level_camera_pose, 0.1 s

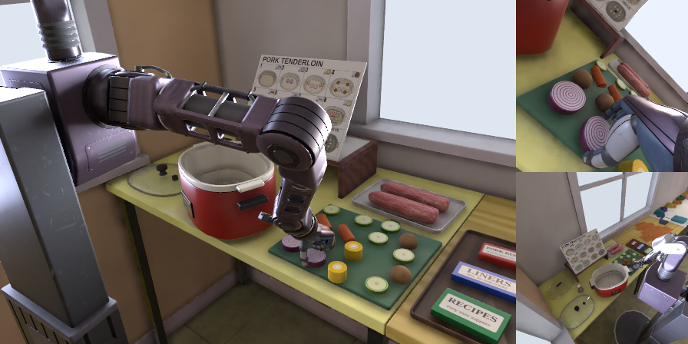R 85 602 787, 0 100 0, 67 -1 74, 34, tips 13 7 105, 13 70 106, 5 37 58, -8 33 52, -17 33 47. Base. Camera 628, -3 43 90, 100 8 0
R521650447500600500567499574034t500500500i500500500m500500500r500500500l500500500 B500500500

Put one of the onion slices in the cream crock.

R521651447500600500567499574019t501512499i501488499m500500497r500500499l500500498
